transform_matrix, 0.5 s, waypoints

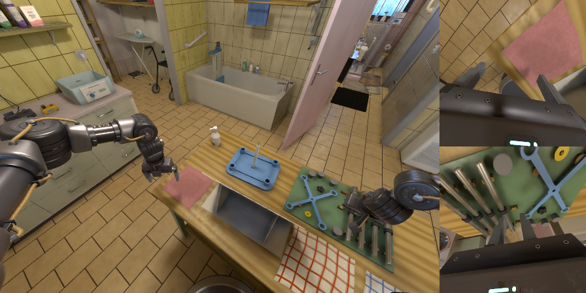R 383 -528 112, 34 -28 -90, 62 78 0, 30. L 562 227 108, 0 0 -100, 0 -100 0, 110. Base. Camera 131 -5 729, 71 -3 -70, -5 -100 0
right matrix: -0.704 0.623 0.342 0.383 0.559 0.782 -0.275 -0.528 -0.439 -0.003 -0.899 0.112; gripper: 0.030
left matrix: 1.000 0.000 -0.001 0.562 0.000 -1.000 0.000 0.227 -0.001 0.000 -1.000 0.108; gripper: 0.110
base: 0.000 0.000 0.000

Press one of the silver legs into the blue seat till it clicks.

right matrix: -0.705 0.621 0.342 0.361 0.557 0.784 -0.275 -0.557 -0.439 -0.003 -0.899 0.075
left matrix: 1.000 0.000 -0.001 0.563 0.000 -1.000 0.000 0.227 -0.001 0.000 -1.000 0.107
